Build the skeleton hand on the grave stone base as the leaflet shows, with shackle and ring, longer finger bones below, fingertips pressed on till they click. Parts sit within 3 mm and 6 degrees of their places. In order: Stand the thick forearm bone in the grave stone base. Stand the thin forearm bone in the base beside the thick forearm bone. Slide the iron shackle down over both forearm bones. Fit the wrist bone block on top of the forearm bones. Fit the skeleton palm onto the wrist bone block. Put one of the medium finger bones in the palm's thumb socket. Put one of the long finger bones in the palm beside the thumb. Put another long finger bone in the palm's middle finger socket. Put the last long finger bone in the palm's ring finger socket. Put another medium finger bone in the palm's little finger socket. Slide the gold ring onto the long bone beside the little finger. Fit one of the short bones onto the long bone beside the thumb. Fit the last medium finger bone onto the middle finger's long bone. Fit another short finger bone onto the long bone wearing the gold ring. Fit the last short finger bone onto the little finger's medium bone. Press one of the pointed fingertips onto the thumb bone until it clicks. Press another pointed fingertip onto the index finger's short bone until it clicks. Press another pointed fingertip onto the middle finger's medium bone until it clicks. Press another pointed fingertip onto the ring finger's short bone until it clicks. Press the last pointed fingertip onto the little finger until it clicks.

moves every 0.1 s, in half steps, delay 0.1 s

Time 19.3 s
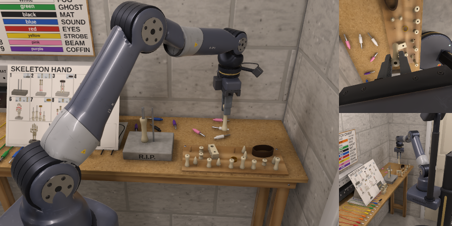C530 R545620470500600501507501400018e485540417

R412442508499522502500
R407448509500522500500
R405450508500524500500
R405454508499524502500
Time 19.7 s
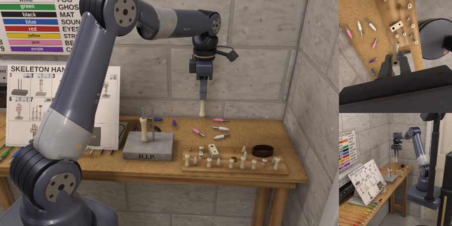C530 R526608472501600501490501400018e472529413

R403458510499522502500
R403462510500520500500
R403466510500518500500
R409476509499516502500
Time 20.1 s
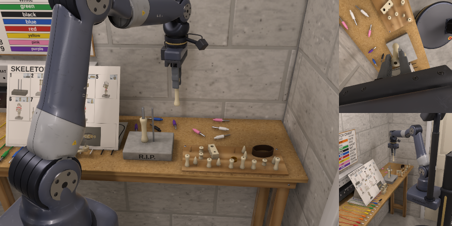C530 R507601475501600500476500403018e459522408

R420486509501512503500
R444500506502508501500
R466508502
R485508500
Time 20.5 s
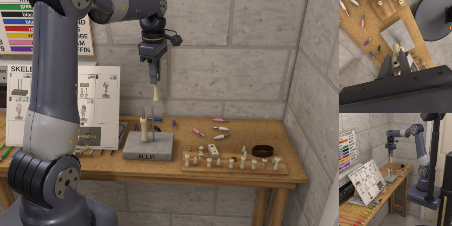C530 R490598477500600501466501406018e452519404

R496502499499500502500
hold
hold
hold
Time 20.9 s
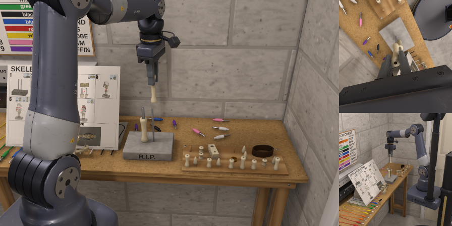C530 R489599477499600500466500406018e451519404

hold
hold
R503500499
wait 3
R494508500
R487518502
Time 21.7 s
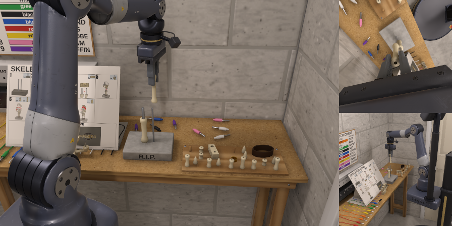C530 R489599477500600500466500406018e452519404

R489522501502500501500
R496518499
R499514497
R500510500
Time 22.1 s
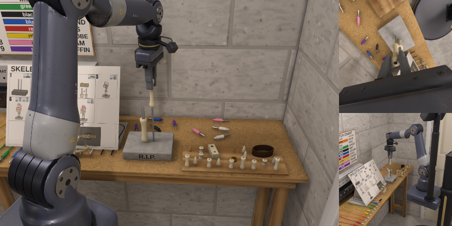C530 R487603477499600501466501406018e451520405

R500510500
R501510498
hold
hold
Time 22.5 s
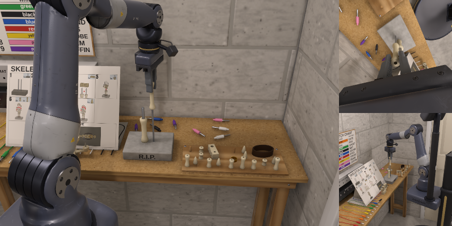C530 R487606477499600501466501406018e452520406

hold
R501510498
R501524498
R501540498
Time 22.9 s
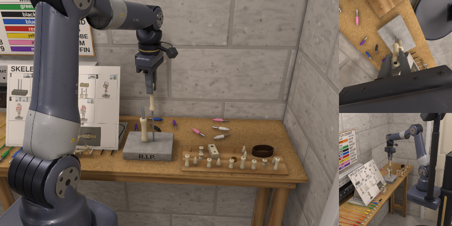C530 R487608477499600501466501406018e452520406

R501550498
R499556497
R499558497
R500558500
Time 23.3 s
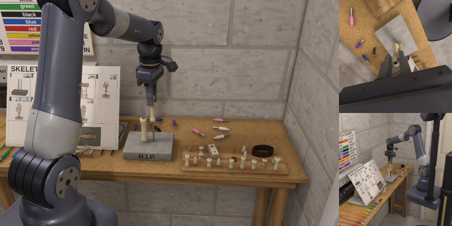C530 R487619477499600501466500406018e453522409

R501558498
R501558498
R499558497
R499546497
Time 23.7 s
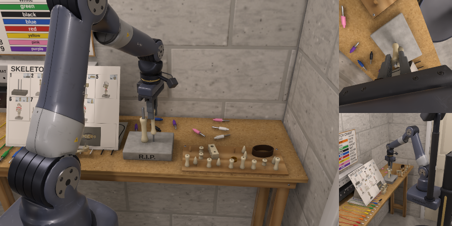C530 R487632477499600501466500406018e456524414

R499534497
R499524497
R499514497
R499506497
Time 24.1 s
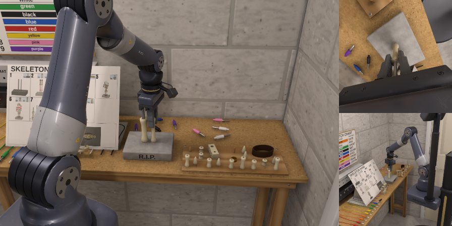C530 R487639477499600501466501406018e458527418

hold
hold
R499504497500500500539
hold
R500502500
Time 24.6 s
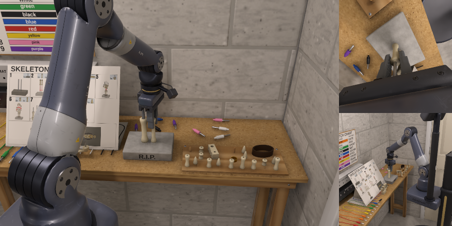C530 R487639477499600501466500406025e458527418

hold
hold
hold
hold
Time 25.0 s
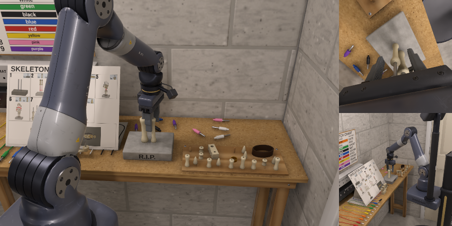C530 R487640477499600501466500406057e458527419

hold
R501492498
R501478498
R503458499
R505434497499498497500
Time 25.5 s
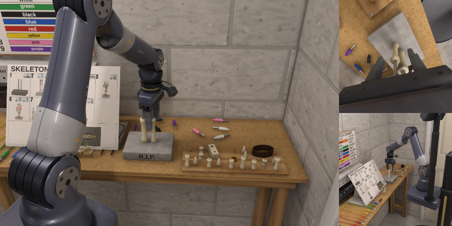C530 R487638477499600501466500406057e458527418

R520424496497496495500
R546426493497494491500
R576446490496492486500
R596470488495490482500
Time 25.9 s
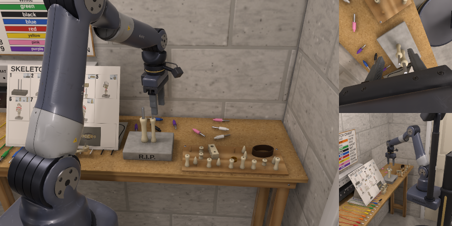C530 R494621476505600499469501405057e456523412

R609494486494488479500
R613510487494486477500
R611520486495486475500
R609526488496486474500
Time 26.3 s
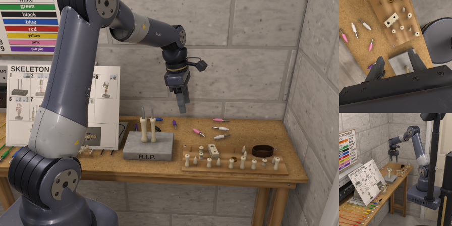C530 R514620474518598496477501403057e462525413

R609532488496486474500
R606536489496484474500
R604540490498484472500
R604542490498484472500
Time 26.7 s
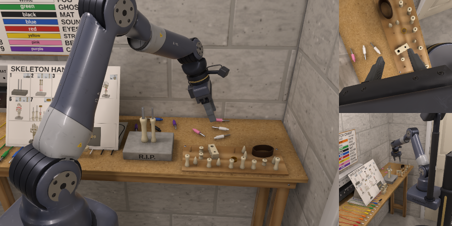C530 R538626471536593496487500401057e470531417

R602544490500486473500
R599548491500486473500
R597550490501486475500
R592552493501488477500
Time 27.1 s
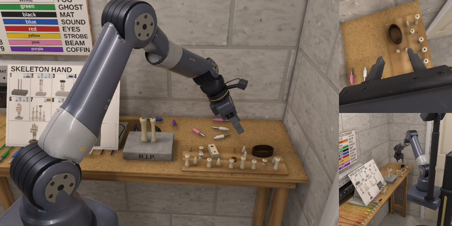C530 R563638469555583500499500400057e480538420

R586554491502490482500
R575556494503490484500
R556546494502492488500
R532536497
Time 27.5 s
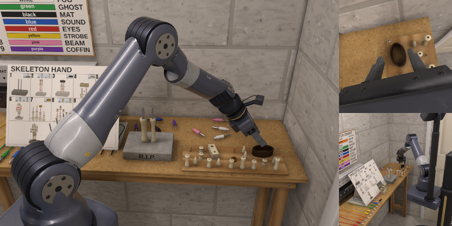C530 R581649467565576504506500400057e492549423

R513522498
R503510499
hold
hold
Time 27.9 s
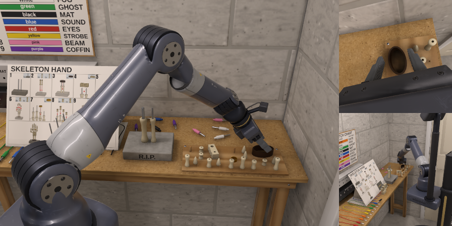C530 R584653467566575505507500400057e495554424

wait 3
R498496499
hold
R498498499
hold
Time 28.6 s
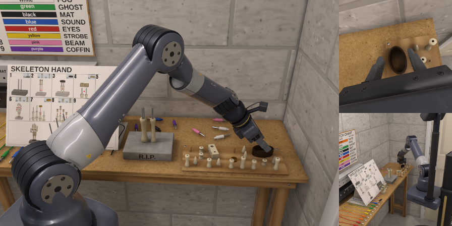C530 R584653467566575505507500400057e495554424

hold
R501508498
R501518498
R501526498501500498500
R499526497
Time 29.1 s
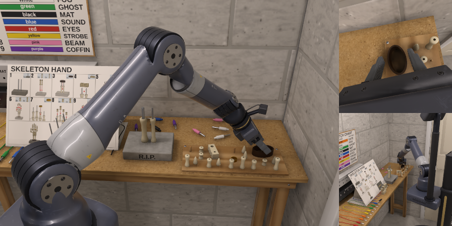C530 R584656467567574505507500400057e496555424

R499524497
R498514499
R498508499
hold
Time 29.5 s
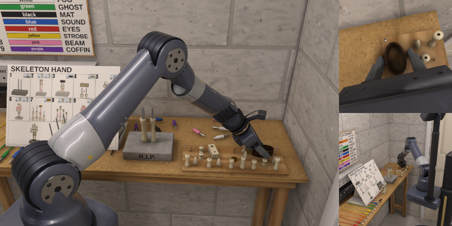C530 R584660467567574505507500400057e497558426

hold
hold
R499496497500500500460
R499498497500500500460
R501498498500502500460
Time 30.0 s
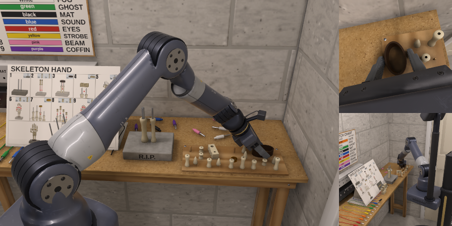C530 R584660467567574505507500400051e497558426

R500498500500500500460
R498498499500500500490
R499498497500500500490
R499492497500500500490
R499478497
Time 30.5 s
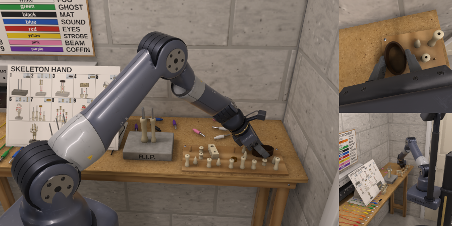C530 R584660467567574505507500400045e497559426

R491456501501490504500
R482434505499474510500
R470424508497462516500
R460432508495454517500
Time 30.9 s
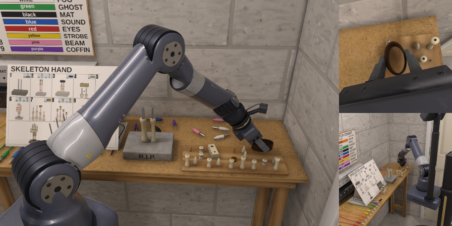C530 R582652468564576510516500401045e495552422

R453442509495452517500
R445446508493446517500
R436448510488440517500
R427452511489434515500
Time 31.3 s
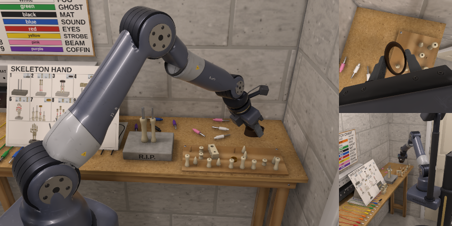C530 R572639470546584527550500413045e489541414

R425454512490430514500
R423458512491428508500
R423462512497426503500
R422466509499426502500
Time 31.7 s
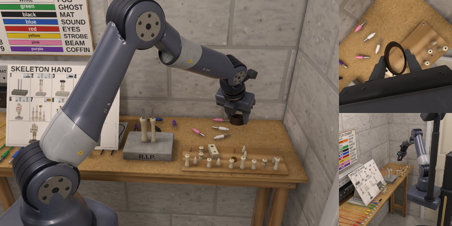C530 R557630472522590537586500448045e484534409

R422468507499428502500
R422472509499426502500
R420474509500426500500
R419474506500426500500
